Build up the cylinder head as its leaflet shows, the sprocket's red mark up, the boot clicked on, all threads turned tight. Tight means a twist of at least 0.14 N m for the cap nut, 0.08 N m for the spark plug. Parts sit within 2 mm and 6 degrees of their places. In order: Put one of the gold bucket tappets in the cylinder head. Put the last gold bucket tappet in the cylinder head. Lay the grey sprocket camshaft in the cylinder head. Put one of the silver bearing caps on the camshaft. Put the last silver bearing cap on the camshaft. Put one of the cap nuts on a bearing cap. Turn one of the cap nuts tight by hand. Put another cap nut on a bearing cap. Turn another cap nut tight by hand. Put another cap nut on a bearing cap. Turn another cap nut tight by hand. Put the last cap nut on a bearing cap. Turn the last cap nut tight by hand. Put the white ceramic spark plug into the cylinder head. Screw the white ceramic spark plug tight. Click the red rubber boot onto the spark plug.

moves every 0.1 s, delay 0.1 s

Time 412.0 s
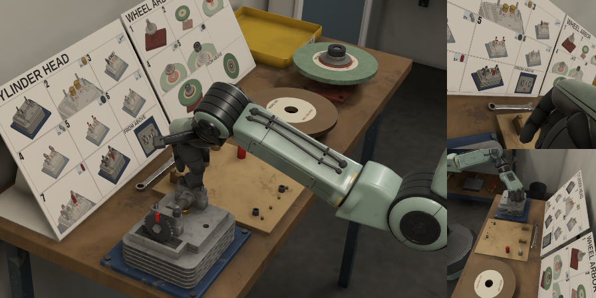C533 R493702533499600507471493596007t514538629i524574630m508553590r487548580e583665468

R503501482t511502500
R511500499500500500500t503501500
R517501505499496500500t499500500i500496499
R517501504500493500500i500495499
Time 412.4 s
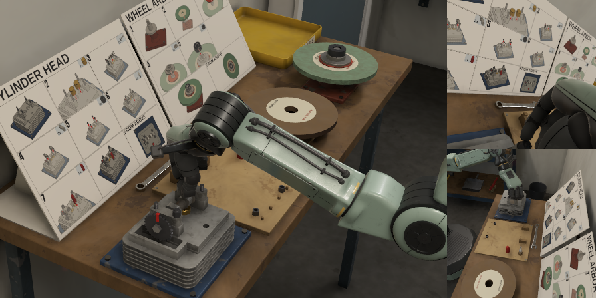C533 R493702528497600507470492595006t524540628i524578631m508553590r487548580e586667465

R503501505500490500500i500495499
R486500506500488500500
R487501505500487499500t499500500i500500499
R495501503500488500500i500501500
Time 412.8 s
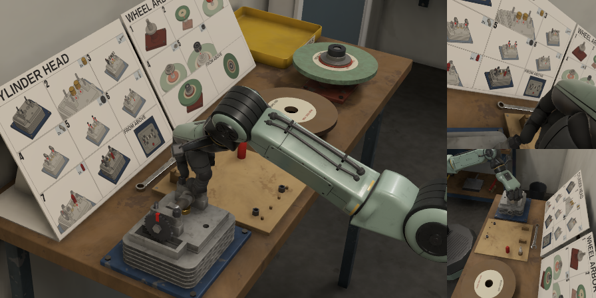C533 R494702530497600506457493590005t523539629i524573630m508552590r487548580e589668466

R501500501500493501500
hold
R500499500
R499500500500500500500
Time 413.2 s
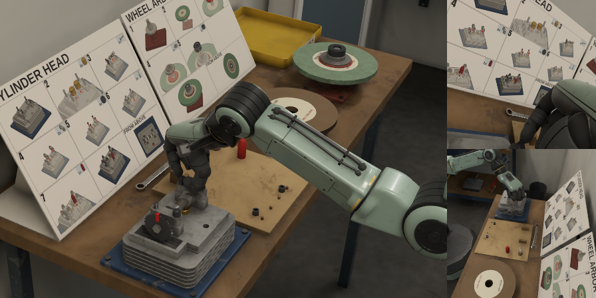C533 R493703531496600506447493584005t522539629i524574630m508553590r487548580e590668467

R499500500
R499500498
R498499496
hold
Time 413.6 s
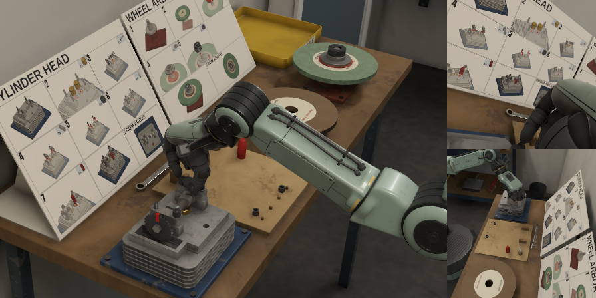C533 R493703530496600506447493584005t522539629i524574630m508553590r487548580e590668467

hold
hold
R499501500t500503500i500497500
Rt500505500i500495500
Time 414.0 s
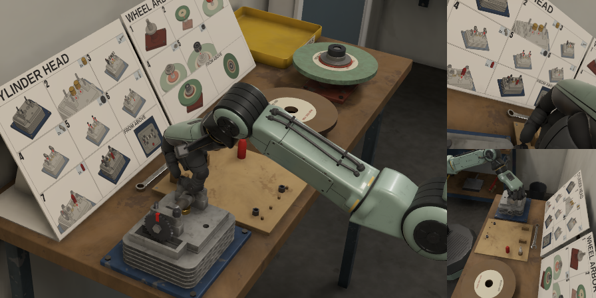C533 R492703530496600506447493584005t522539629i524574630m508553590r487548580e590668467

hold
Rt500499500i501495500
Rt501506496i501494496m500500498r500501498
Rt502514492i503487492m500499496r500500496
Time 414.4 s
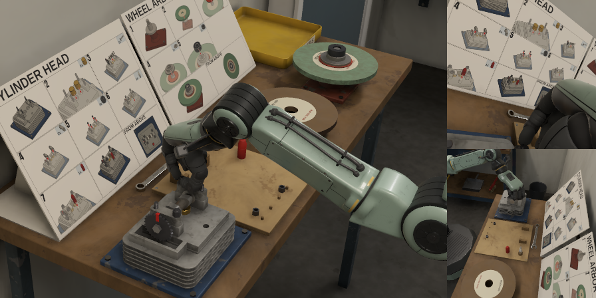C533 R492703530496600506447493584001t522541629i524570631m508552590r487548580e589668467

Rt503520488i504482488
Rt503520489m500500496r500500496
Rt502521489i503481489m500500496r500500497
Rm500500496r500500497
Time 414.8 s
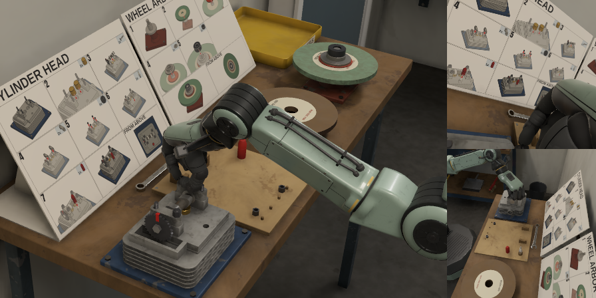C533 R492703530496600506447493584000t522542628i524569630m508552585r487548575e589668467

Rm500500496r500501497
hold
Rt503520488m500500496r500501497
hold
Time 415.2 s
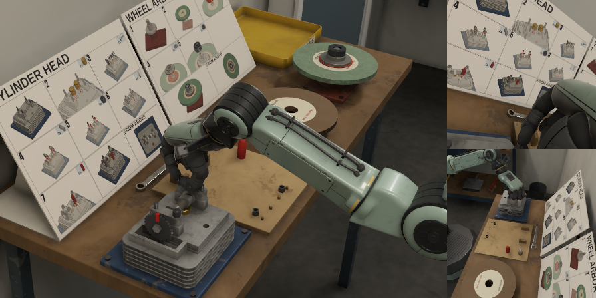C533 R492703530496600506447493585000t522543629i526569631m508552580r487549572e589668467

R499500500500504500500m500501497r500501497
R499500500500511500500
R498501499500516500500
R498501499500518500500i502481488m500501499r500502499
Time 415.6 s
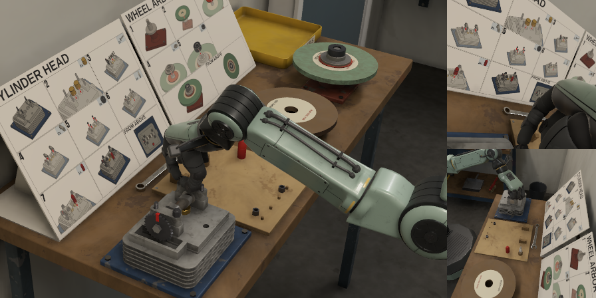C533 R492703530496600506457493590000t522543629i526569631m508553576r487550568e588668467

R498501499500518500500
R498501500500518499500
R498501500499517499500
R499501500499514500500
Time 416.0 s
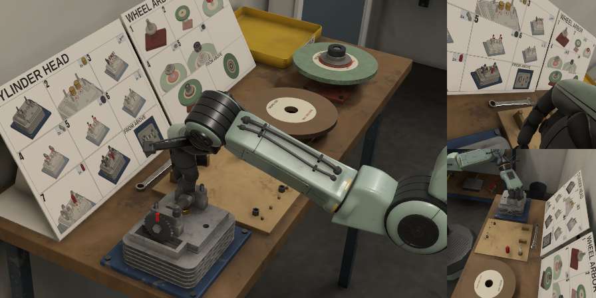C533 R492703529498600507482493598000t520543629i526569631m508554576r487552567e582666466

R501501500500512500500
R502501500500512499500
R502501500500511499500
R503501500499511500500t508521489
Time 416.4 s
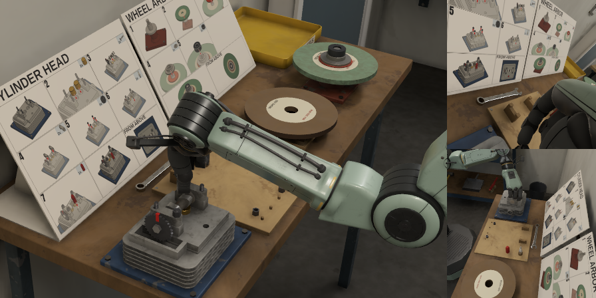C533 R492703529500600508502492600000t519543628i526569631m508554576r487552567e576663467

R504501500499511500500
R505501500500510499500
R505501499500509499500
R506501499499507499500
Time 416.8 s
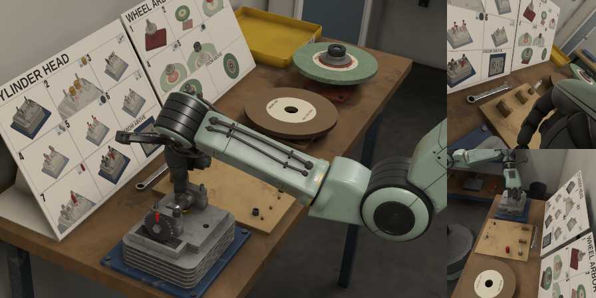C533 R492703529501600508517492598000t519543629i526569631m508554576r487552567e572660467

R507501499499506500500
R507501499500505500500
R508501498500504499500
hold
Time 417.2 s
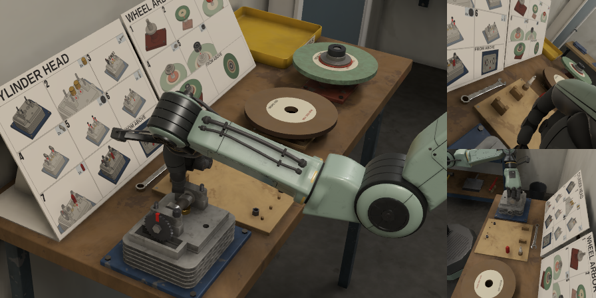C533 R492703529501600508522492597000t520543629i526570631m508554576r487552567e571660468

R508501498
hold
hold
hold
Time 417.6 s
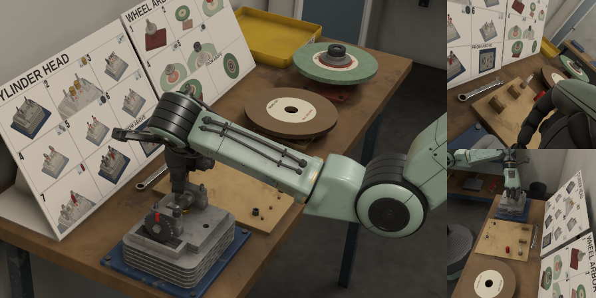C533 R493702529501600507523493597000t524543629i526570631m508554576r487552567e571660468

hold
R501501500500493500500t502511494i501489494
R499501501500485500500t501500500i500499500
R499501501500483500500t500499500i500501500
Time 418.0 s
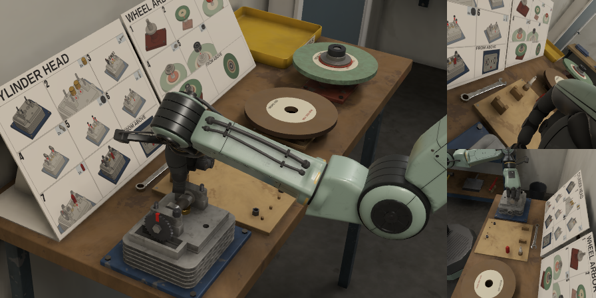C533 R493703529501600507516493598000t524542629i525570631m508554576r487552567e572660467

R499501501500484500500
R499501501500489501500t500499500i500501500
R500501500500494501500t500499500i500501500
R500500500t500495500i500505500m500500501r500500501
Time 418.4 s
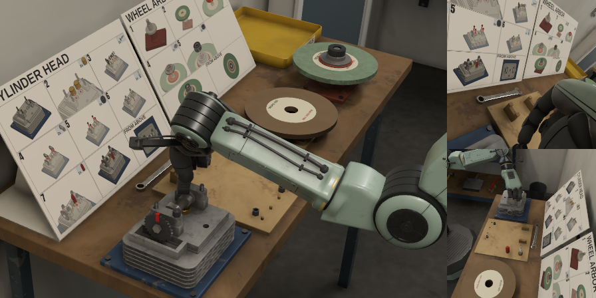C533 R493703529500600507496493600003t524540629i525571632m508554576r487552567e578663467

R500500500500499500500i499505499m500499506r500498505
Rt499497500i499503499m500498509r500499506
Ri499501499m500498509r500499506
R501499501t499499500i499501500m500500507r500499506
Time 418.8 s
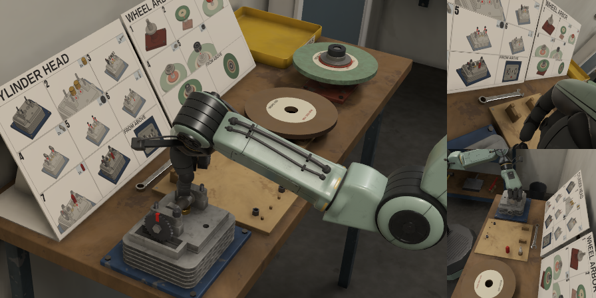C533 R493703529500600507494493600009t523536629i524576631m508552583r487551573e579664467

R504493503500499500500i499502500m500501505r500498505
R509489506500497500500r500498504
R519494514500494500500
R529503522500491500500
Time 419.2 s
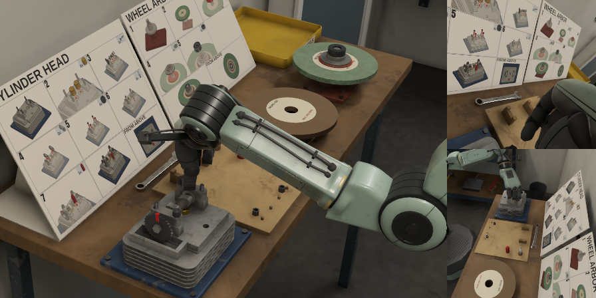C533 R495700531499600507491493599011t523536629i523578631m508553589r487549579e580665467

R535509527500489500500
R538512529500489500500
R539513529500489501500
R539513529500488501500
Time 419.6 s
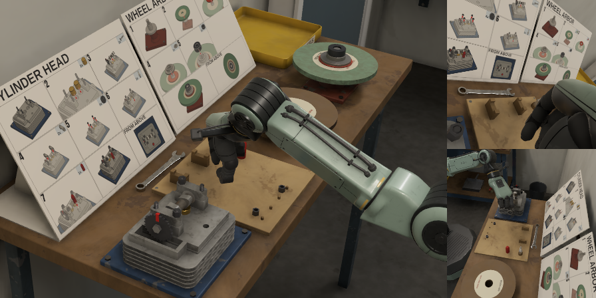C533 R514705544498600506472493596011t523535629i523578631m508553589r487548579e598671467

R539512529500488500500
R539513529501489500500
R538513528501489500500
R536513526500490500500
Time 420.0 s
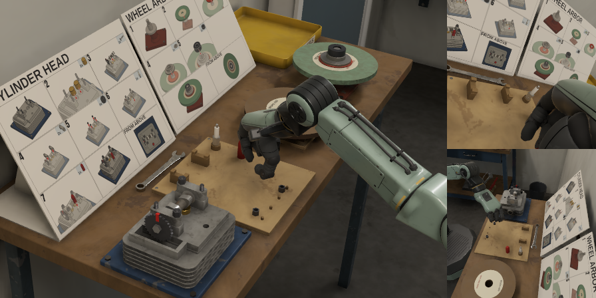C533 R529710555497600506457493590011t523535629i523578631m508553589r487548579e606673466

R531515523500491500500
R524518518501492500500
R515521511501493500500
R508521505500495500500
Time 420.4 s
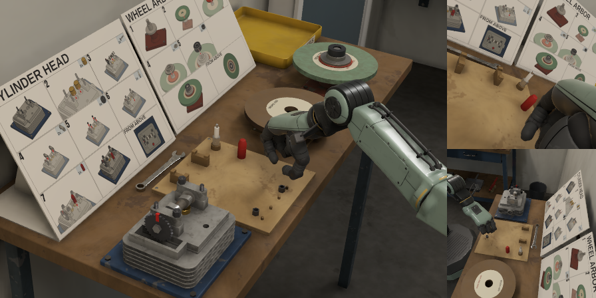C533 R542717564496600506445493583011t523535629i523578631m508553589r487548579e611673467

R503518502500497500500
R501513501
R500507500
hold
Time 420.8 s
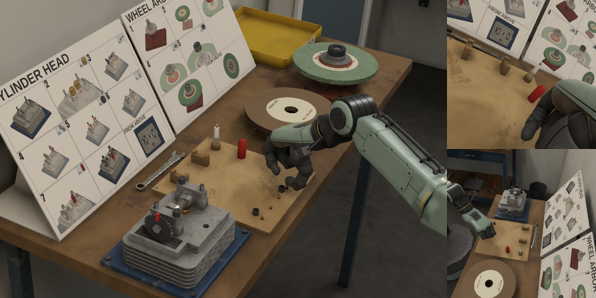C533 R543724565495600505441493581011t523535629i523578631m508553589r487548579e612673467

hold
hold
hold
R500508500500500499500
R500515500
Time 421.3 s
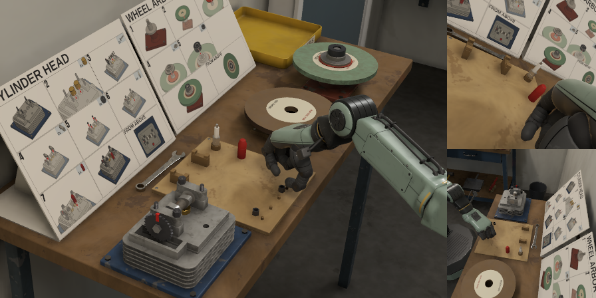C533 R543725565496600505441493581011t523535629i523578631m508553589r487548579e612673467

R500515500
R500512500
R500507500
hold
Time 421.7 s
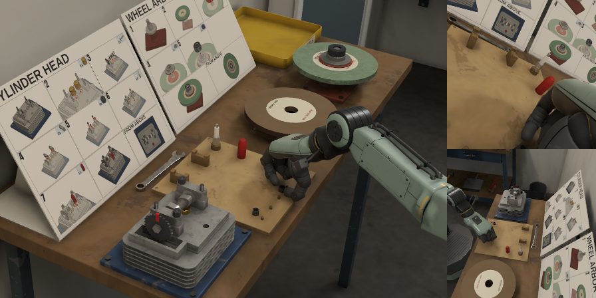C533 R543731565496600505441494581011t523535629i523578631m508553589r487548579e612673467

hold
Rt499504500i500496500
Rt500505500i501495500
Ri501495500
Rt500502500i501495500
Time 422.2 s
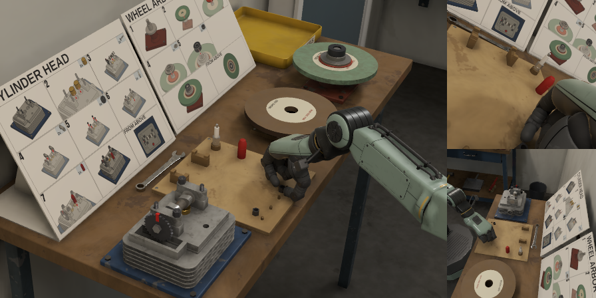C533 R543731565496600505441494581006t522538629i524575631m508553589r487548579e612673467

Ri500495500
Rt500501500i500495500
Rt500498499i500499499
R500501500t500501498i500498498m500500498r500500499
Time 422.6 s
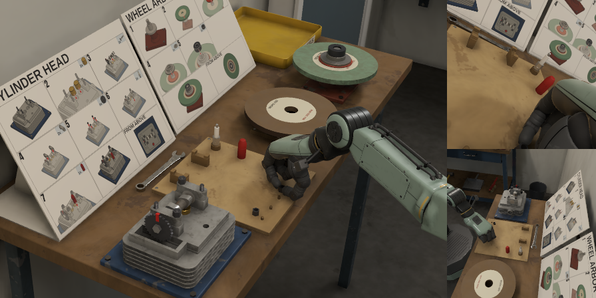C533 R543731565496600505441493581002t522540629i524570631m508553589r487548579e612673467

Rt500502498m500499496r500500496
R500501500t500504499i500497499
R500501500m500500496r500500496
R500501500m500500496r500500497
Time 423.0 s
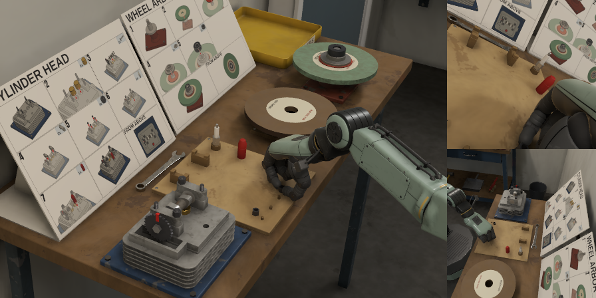C533 R543731565496600505441493581001t522540627i524569630m508552586r487548576e612673467

R500502500i501497499m500500496r500500497
Rm500500496r500501497
Rm500500497r500501497
hold
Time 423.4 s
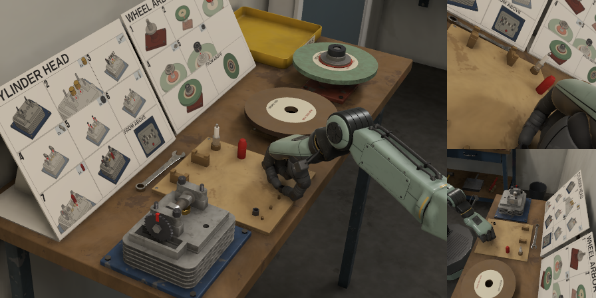C533 R543731565496600505441493581001t522541628i525569630m508552581r487549572e612673467

Ri500497499m500501498r500501498
hold
hold
R500492500t501505499i501495498r500501499
R500482499500498500500m500501499
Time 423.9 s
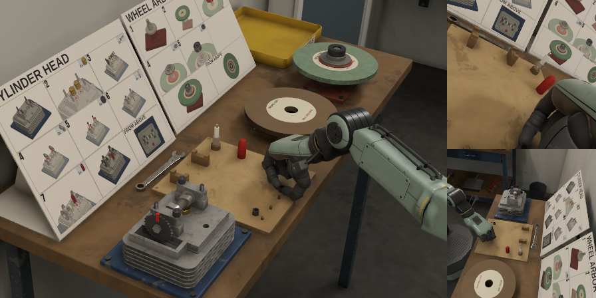C533 R543731565496600505441494581001t522541628i525569630m508553578r487550569e612673467

R498470498501493500500i501494498m500501498
R494463494500489500500t501506498r500501499
R485464486500487500500
R475469478500485500500
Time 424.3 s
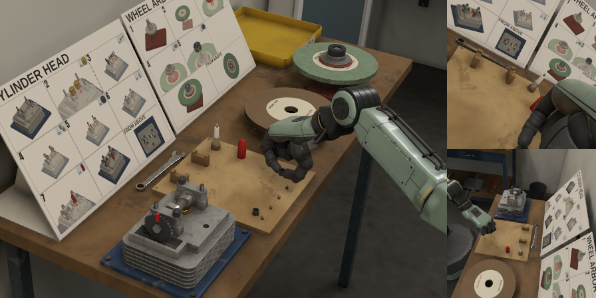C533 R541717563495600506432493573001t522541628i525568631m508554576r487552568e612673468

R468476472499485500500
R465482469499485501500
R464485468499484501500
R465486467499484501500
